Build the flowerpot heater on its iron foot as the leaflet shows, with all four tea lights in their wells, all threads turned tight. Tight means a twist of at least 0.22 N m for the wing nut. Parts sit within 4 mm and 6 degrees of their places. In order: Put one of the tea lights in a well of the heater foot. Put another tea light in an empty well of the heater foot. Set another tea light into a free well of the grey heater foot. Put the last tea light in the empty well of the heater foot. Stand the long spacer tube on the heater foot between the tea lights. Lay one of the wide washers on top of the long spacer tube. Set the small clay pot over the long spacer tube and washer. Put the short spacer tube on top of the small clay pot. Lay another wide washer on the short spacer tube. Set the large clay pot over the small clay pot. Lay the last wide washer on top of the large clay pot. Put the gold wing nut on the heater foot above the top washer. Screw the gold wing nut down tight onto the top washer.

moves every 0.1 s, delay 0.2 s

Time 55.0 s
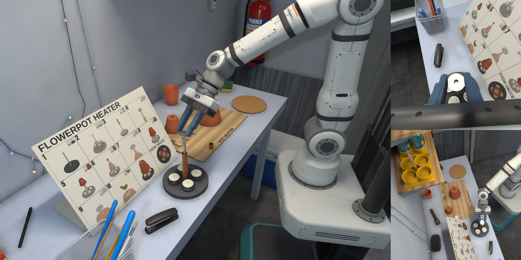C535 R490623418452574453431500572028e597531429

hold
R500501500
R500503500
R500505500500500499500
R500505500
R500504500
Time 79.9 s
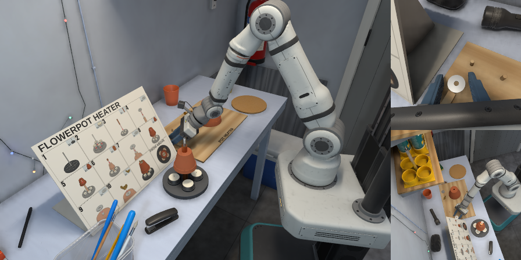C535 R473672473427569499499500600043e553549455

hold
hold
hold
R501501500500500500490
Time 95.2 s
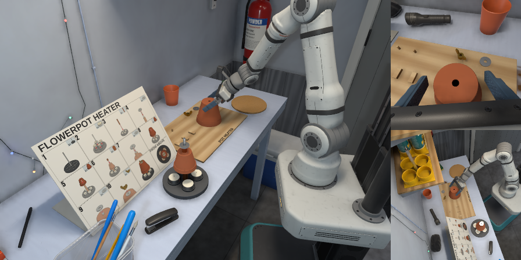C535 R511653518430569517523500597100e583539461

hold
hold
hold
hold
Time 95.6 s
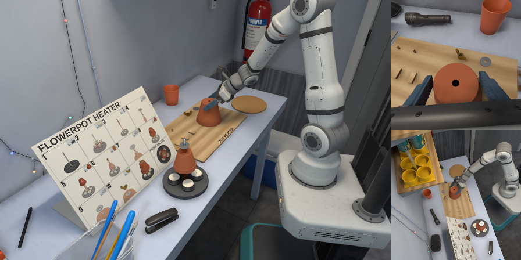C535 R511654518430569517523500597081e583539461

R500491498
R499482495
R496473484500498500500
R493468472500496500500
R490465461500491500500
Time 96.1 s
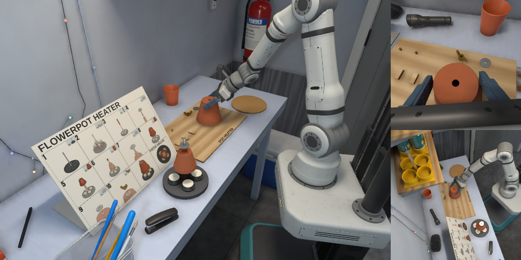C535 R511651518430569517523500597081e584537458

R489463456500487500500
R488465453500484500500
R487467451500482501500
R487469449500482501500
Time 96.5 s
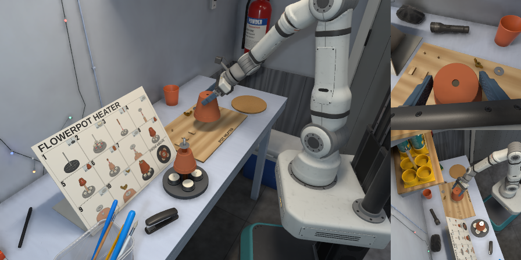C535 R508637503429570509513500599081e591533444

R487470449500482500500
R487471448500482500500
R487471448499482500500
R487471448499482501500
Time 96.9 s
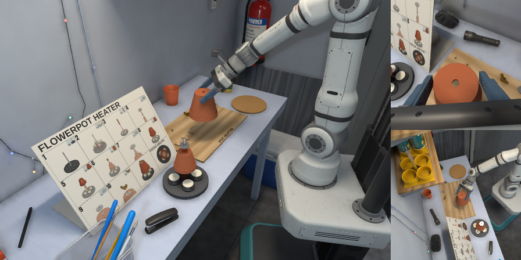C535 R503625483429570492489499599081e599531433

R487471449500482501500
R488471448500482501500
R488471448499482500500
R488472448499481500500
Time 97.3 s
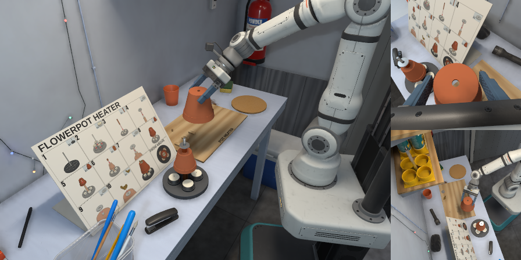C535 R498613462433569475465499594081e605531427

R488475448500482501500
R487484446500483501500
R487495445499485501500
R487510450499490500500
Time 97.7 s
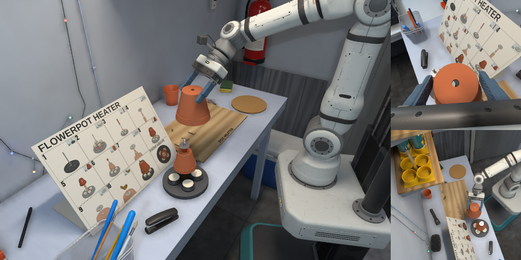C535 R494603441441570459443499582081e608531426

R489521459499494500500
R494531473
R497538487
R499541496
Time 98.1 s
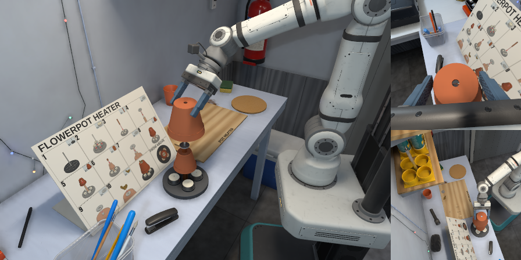C535 R490605420448569451431499572081e605531428

R499540499
R500533500
R500524501
R501512501
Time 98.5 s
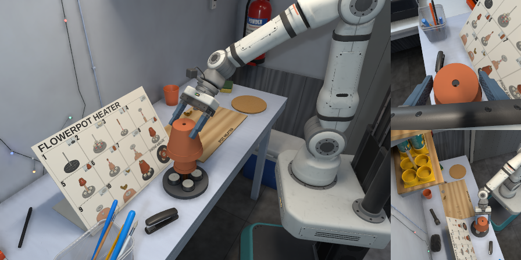C535 R489621417448569450430500572081e596531430

hold
hold
hold
hold
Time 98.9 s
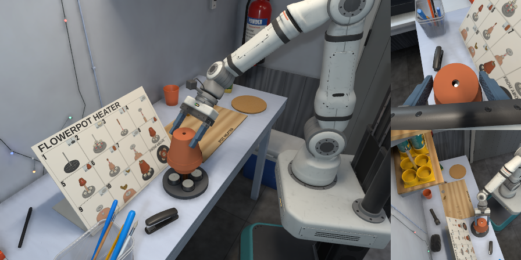C535 R489628417448569450430500572081e592531431

hold
R500501500500500501500
R500503500
R500505500
R500505500
R500505500
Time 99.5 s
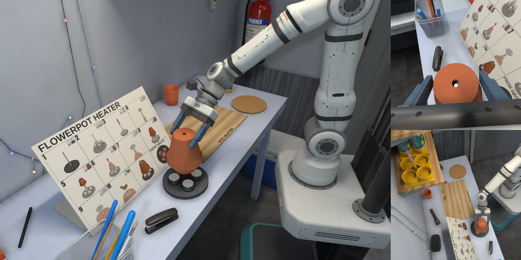C535 R488629417447569450430499572081e592532431

R500505500
R501505500
R501504500
hold
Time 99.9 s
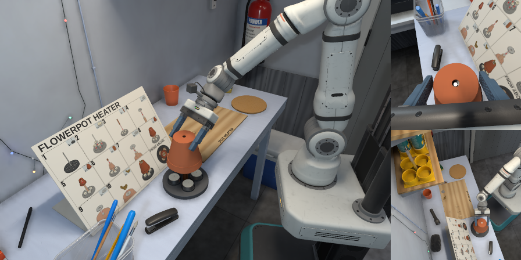C535 R488631417447569450430499572081e590532431

R500500500
hold
hold
R500504500
R500508500
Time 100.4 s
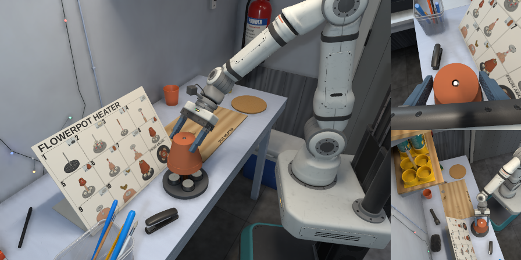C535 R488632417447569450430499572081e589532431

R500510500
R501509501
R501506501
R500504500500500500513
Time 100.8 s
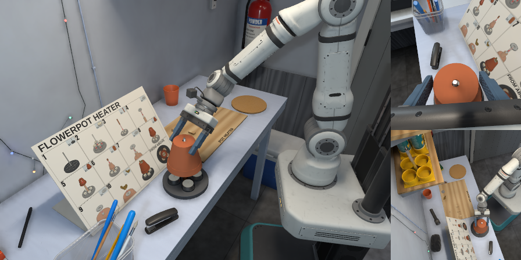C535 R488635417447569450430499572081e587532432

hold
hold
hold
hold
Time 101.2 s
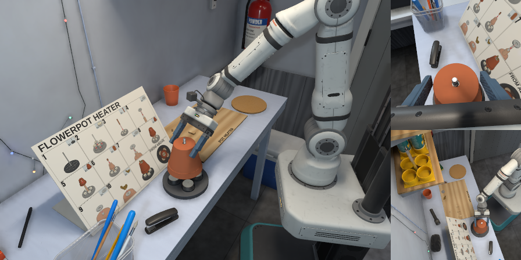C535 R488637417448569450430499572089e585533432

hold
R505494505
R510487511
R519482523
R525480532500502500500
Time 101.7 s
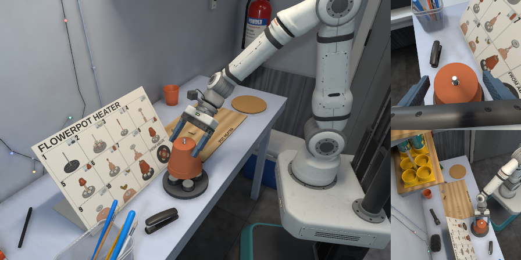C535 R489636418447569450430499572094e586532432

R529481542499505500500
R531482546499509500500
R530485550499513500500
R528487551500516500500
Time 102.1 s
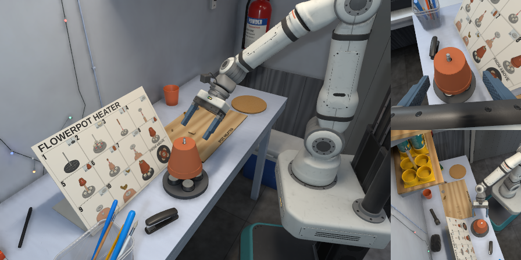C535 R499628432445568452434500575094e597531431

R525492554500517500500
R521497557500518500460
R515506559500518501460
R509513560500518501460
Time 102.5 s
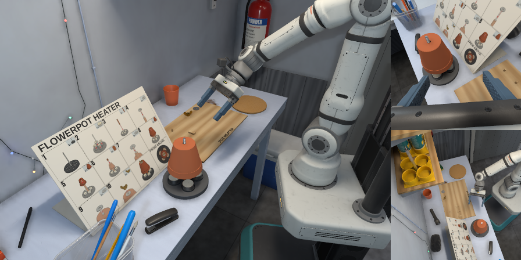C535 R510623454435567464452500587094e606531426

R501521559500518500460
R496526558500518500468
R493530556500517501500
R492532555500518501500
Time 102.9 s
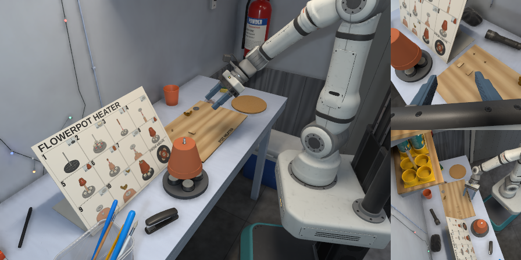C535 R512629478428566481474500597062e601531431

R491533554500518500500
R491532554501518500500
R492531554501518501500
R493531555501518501500
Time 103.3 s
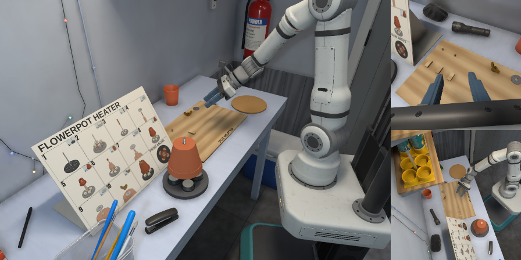C535 R509642500425566498498501600043e590534447

R494530556500518500500
R494529555500517500500
R495527553500514501500
R496524549501510500500
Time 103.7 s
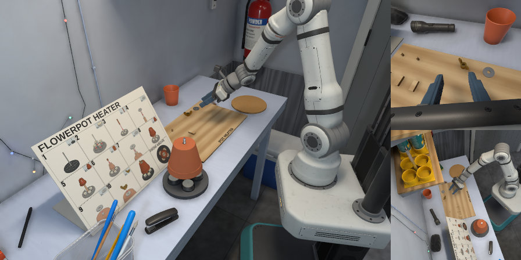C535 R505653522426565516522501598043e581540463

R497519539501506500500
R498513526
R499507513
R500502505500501500500
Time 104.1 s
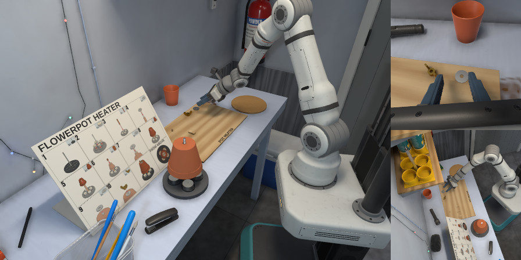C535 R503662539428564526533500594043e575548477

hold
hold
R497505501
R494509502
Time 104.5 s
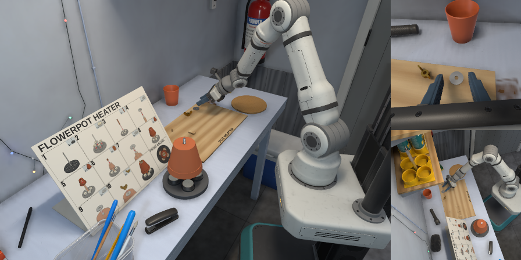C535 R503663542428564526534500594043e574550479

R491514503
R490516504
R490515504
R492512503
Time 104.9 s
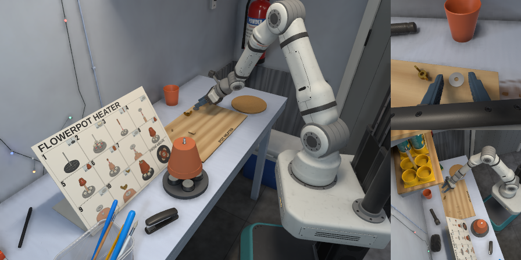C535 R501667542428564526534500594043e572552481

R495507501500500501500
R497504501501500501477
hold
R500501500500500499500
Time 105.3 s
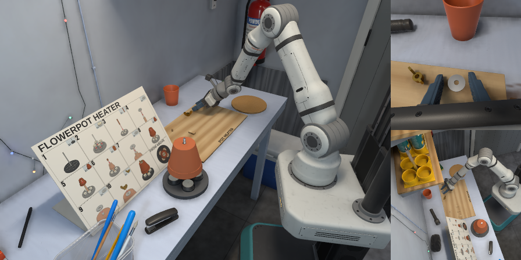C535 R498672543428564526534500594043e568556485

R500501500499500499500
hold
hold
hold
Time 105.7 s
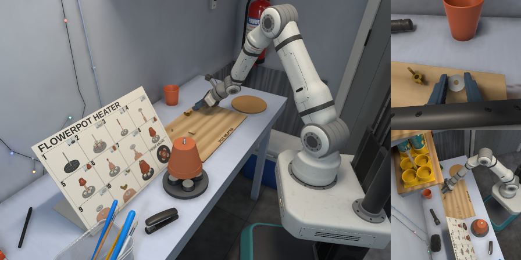C535 R498672543428564526534500594028e568556485

hold
R501492498
R501482495
R502471483500498500500
R503466469500496500500
R503462458500492500500
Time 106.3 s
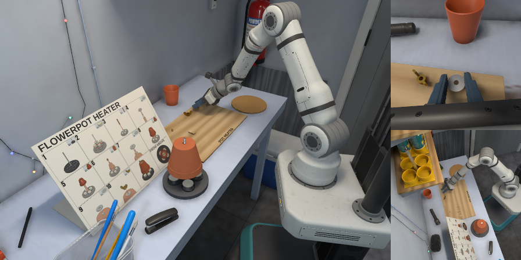C535 R498667542428564526534500594028e569554483

R503461453500487500500
R501464450500484500500
R500468447500483500500
R496472443499482500500
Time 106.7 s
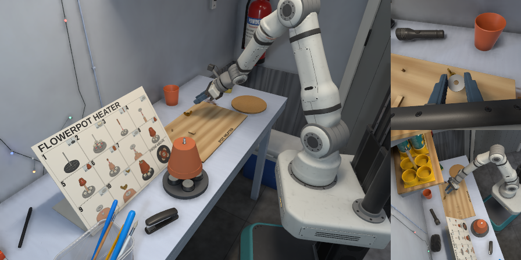C535 R500652525425564517522500598028e576544469

R494476442499481500500
R492480441499481500500
R492482440500482500500
R491482439500482500500
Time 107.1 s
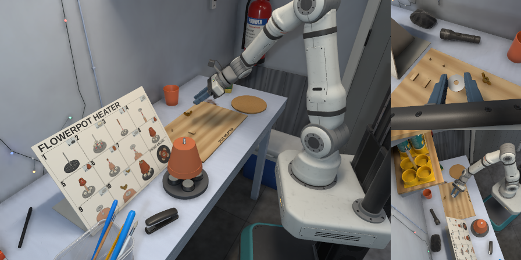C535 R498641502423564498497500600028e583537455

R491482439499482500500
R491483439499482500500
R492483439499482500500
R492482440500482500500
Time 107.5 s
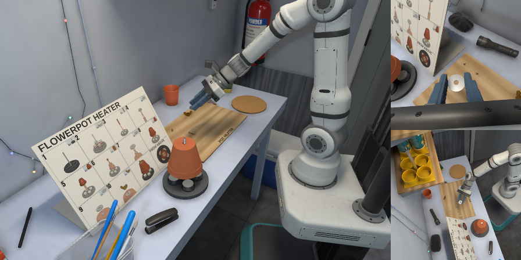C535 R495634478426564480473500596028e588533444

R492482440500481500500
R492483440499481500500
R492484440499482500500
R493485440499484500500
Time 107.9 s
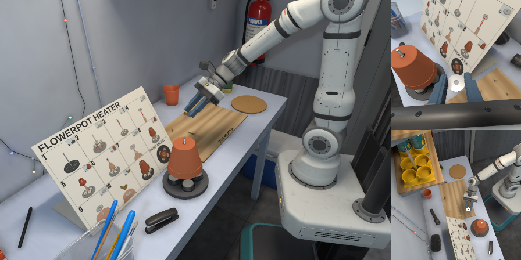C535 R493627453434565462450499587028e593532436

R494488441499486501500
R495491447499490501500
R496495456500494500500
R497501470500497500500
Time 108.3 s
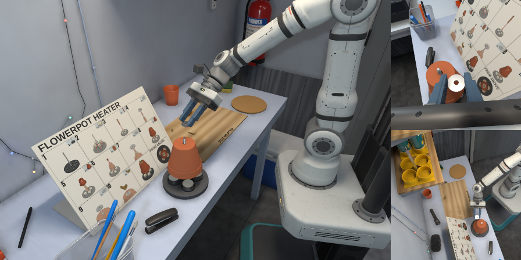C535 R491622429443564449433500574028e596531431

R498507484
R499507494
hold
hold
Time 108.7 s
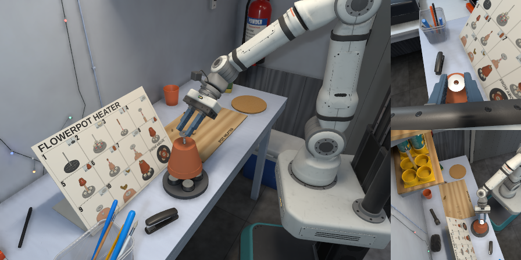C535 R490623418445564447430500572028e596531430

hold
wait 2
R500501500
R500503500501500499500
R500504500
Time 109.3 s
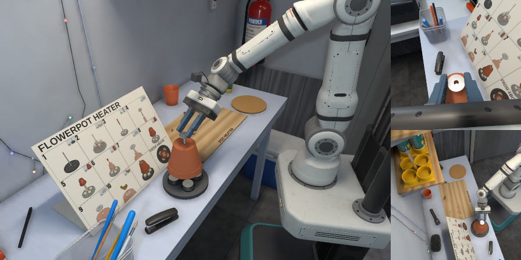C535 R490623418445564447430500572028e596531430

R500504500
R500504500
R500504500
R500503500
